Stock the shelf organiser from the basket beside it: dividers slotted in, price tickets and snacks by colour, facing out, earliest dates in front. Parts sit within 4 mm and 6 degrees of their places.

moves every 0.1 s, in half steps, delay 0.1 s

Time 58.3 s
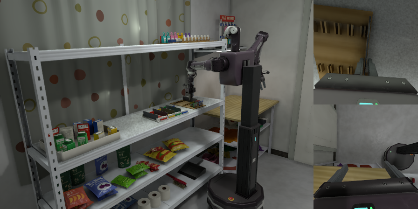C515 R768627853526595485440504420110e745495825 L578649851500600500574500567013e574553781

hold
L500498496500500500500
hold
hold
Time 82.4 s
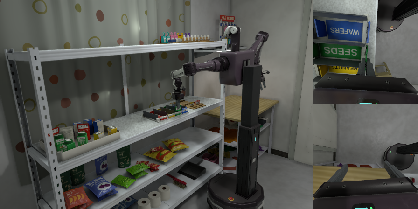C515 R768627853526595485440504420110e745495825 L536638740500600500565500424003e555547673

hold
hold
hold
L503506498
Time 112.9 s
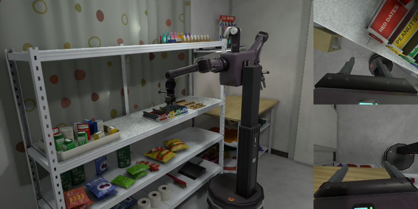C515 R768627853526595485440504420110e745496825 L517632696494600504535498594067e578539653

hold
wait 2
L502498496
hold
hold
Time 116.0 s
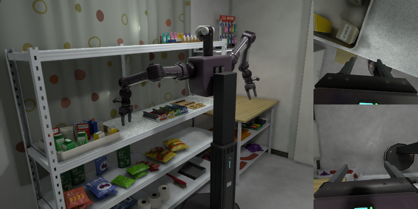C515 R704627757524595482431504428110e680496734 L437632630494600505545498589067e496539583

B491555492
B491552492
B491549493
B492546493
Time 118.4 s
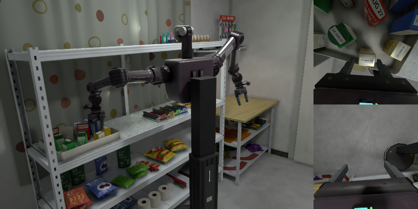C515 R670627714523595481427504432110e642496690 L397634603497600504550499587067e448540551

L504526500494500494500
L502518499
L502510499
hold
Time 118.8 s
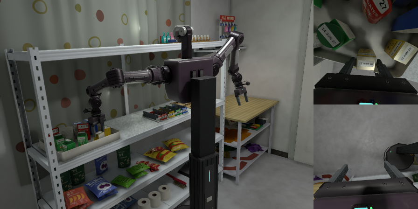C515 R670627714523595481427504432110e642496690 L397639603500600500550500587067e444541554

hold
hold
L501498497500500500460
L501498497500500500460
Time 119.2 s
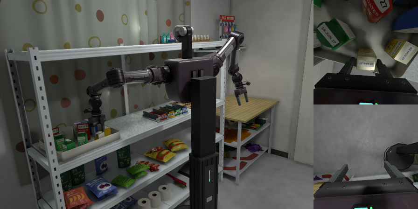C515 R670627714523595481427504432110e642496690 L398639603500600500550500587067e444541554

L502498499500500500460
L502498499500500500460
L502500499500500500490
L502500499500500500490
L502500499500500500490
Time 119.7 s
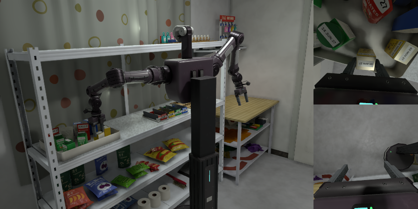C515 R670627714523595481427504432110e642496690 L397639603500600500550500587055e444541554

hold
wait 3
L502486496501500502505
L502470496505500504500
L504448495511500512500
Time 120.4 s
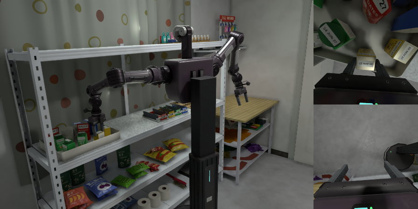C515 R670627714523595481427504432110e642496690 L397637603499600501550500587055e444540554

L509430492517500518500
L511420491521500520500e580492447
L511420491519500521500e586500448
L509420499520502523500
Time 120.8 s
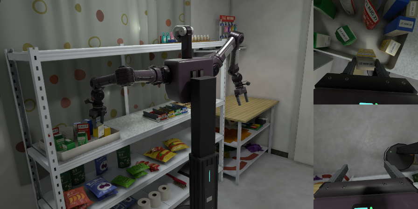C515 R670627714523595481427504432110e642496690 L399622601486598514550495586055e458537544

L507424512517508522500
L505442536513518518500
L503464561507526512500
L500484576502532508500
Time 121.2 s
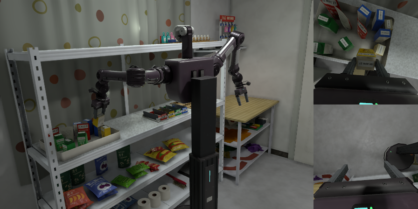C515 R670627714523595481427504432110e642496690 L401608607473593527559494580055e472538537

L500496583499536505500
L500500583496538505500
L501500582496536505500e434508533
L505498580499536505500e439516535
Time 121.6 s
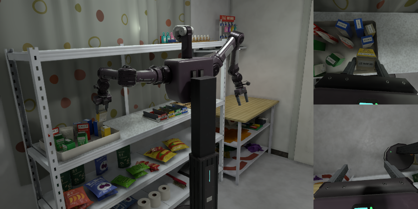C515 R670627714523595481427504432110e642496690 L400607625478592532579498561055e461538542

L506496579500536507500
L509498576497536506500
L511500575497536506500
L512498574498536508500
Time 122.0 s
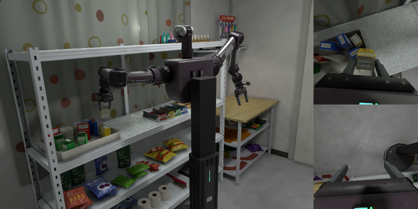C515 R670627714523595481427504432110e642496690 L402607641482592535592502540055e447541551

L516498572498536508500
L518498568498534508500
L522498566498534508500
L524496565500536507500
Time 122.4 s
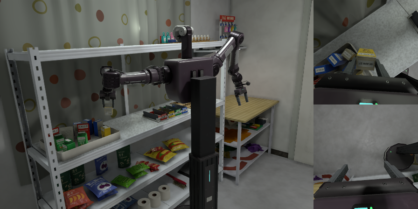C515 R670627714523595481427504432110e642496690 L405607660487592538599509510055e437543562

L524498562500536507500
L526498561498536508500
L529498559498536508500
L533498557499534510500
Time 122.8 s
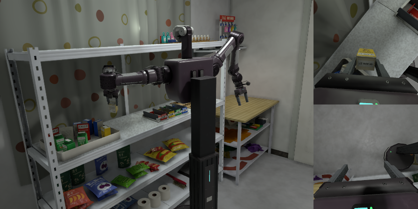C515 R670627714523595481427504432110e642496690 L411607674493592539597515481055e429547574

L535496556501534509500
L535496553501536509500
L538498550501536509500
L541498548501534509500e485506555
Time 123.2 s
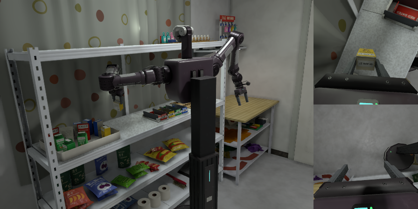C515 R670627714523595481427504432110e642496690 L418606687498592540587521456055e424550585

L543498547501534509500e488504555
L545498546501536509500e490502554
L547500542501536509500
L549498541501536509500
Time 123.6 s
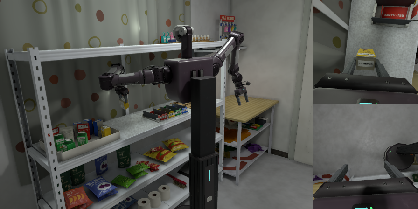C515 R670627714523595481427504432110e642496690 L428607698502592539570527434055e422551597

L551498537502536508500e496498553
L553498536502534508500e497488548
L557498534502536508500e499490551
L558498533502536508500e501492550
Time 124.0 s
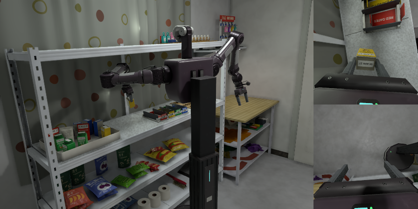C515 R670627714523595481427504432110e642496690 L440607707507592539547531418055e421550607

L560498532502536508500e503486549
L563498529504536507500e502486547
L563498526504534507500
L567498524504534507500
